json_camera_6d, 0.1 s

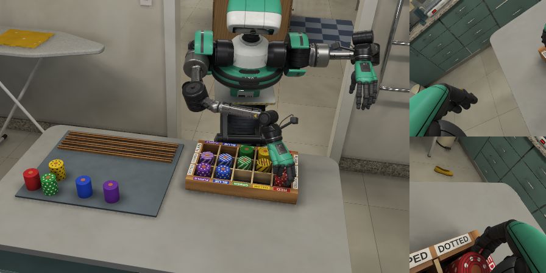R 280 145 1570, -1 83 56, 43 51 -75, 47, tips 15 14 124, 24 76 126, 6 76 125, -10 42 56, -22 42 51. L 559 -141 1621, -2 83 55, 0 -55 83, 96, tips 15 12 123, 21 -106 124, 4 -106 125, -13 -107 122, -28 -104 102. Base. Camera 1057, 2 -83 -55
{"right": {"position": [0.280, 0.145, 1.570], "rotation": [0.901, -0.232, 0.366, 0.433, 0.505, -0.747], "gripper": 0.047, "thumb": [0.015, 0.014, 0.124], "index": [0.024, 0.076, 0.126], "middle": [0.006, 0.076, 0.125], "ring": [-0.010, 0.042, 0.056], "little": [-0.022, 0.042, 0.051]}, "left": {"position": [0.559, -0.141, 1.621], "rotation": [-1.000, -0.019, -0.012, 0.001, -0.553, 0.833], "gripper": 0.096, "thumb": [0.015, 0.012, 0.123], "index": [0.021, -0.106, 0.124], "middle": [0.004, -0.106, 0.125], "ring": [-0.013, -0.107, 0.122], "little": [-0.028, -0.104, 0.102]}, "base": [0.000, 0.000, 0.000]}

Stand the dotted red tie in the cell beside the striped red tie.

{"right": {"position": [0.280, 0.144, 1.570], "rotation": [0.901, -0.232, 0.365, 0.433, 0.504, -0.747], "gripper": 0.050, "thumb": [0.015, 0.012, 0.124], "index": [0.024, 0.078, 0.126], "middle": [0.006, 0.079, 0.125], "ring": [-0.011, 0.042, 0.057], "little": [-0.021, 0.042, 0.051]}, "left": {"position": [0.559, -0.141, 1.621], "rotation": [-1.000, -0.019, -0.012, 0.001, -0.553, 0.833], "gripper": 0.096, "thumb": [0.015, 0.012, 0.123], "index": [0.021, -0.106, 0.124], "middle": [0.004, -0.106, 0.125], "ring": [-0.013, -0.107, 0.122], "little": [-0.028, -0.104, 0.102]}, "base": [0.000, 0.000, 0.000]}
